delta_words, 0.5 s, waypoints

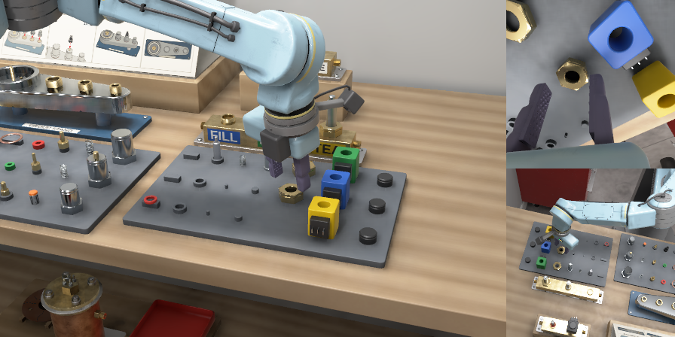R 51 448 772, 13 99 12, 67 0 -75, 42. Camera 496, -1 49 87, 100 3 0

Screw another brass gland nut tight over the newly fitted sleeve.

R left 3 down 21 away 4
